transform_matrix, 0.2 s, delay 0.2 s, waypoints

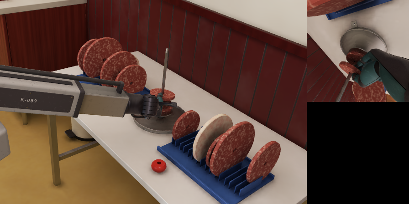R 742 -281 125, 94 32 12, 11 7 -99, 10, tips 16 34 122, 23 59 122, 6 59 122, -8 29 64, -17 31 56. Base. Camera -418 -869 886, 76 40 -52, 51 -86 7
matrix: 0.331 0.107 0.938 0.742 -0.943 0.071 0.325 -0.281 -0.032 -0.992 0.124 0.125; gripper: 0.010; thumb: 0.016 0.034 0.122; index: 0.023 0.059 0.122; middle: 0.006 0.059 0.122; ring: -0.008 0.029 0.064; little: -0.017 0.031 0.056
base: 0.000 0.000 0.000

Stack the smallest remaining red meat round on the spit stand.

matrix: 0.332 -0.118 0.936 0.734 -0.943 -0.005 0.334 -0.283 -0.035 -0.993 -0.112 0.111; gripper: 0.013; thumb: 0.016 0.033 0.122; index: 0.024 0.061 0.122; middle: 0.006 0.061 0.122; ring: -0.008 0.028 0.064
base: 0.000 0.001 0.000
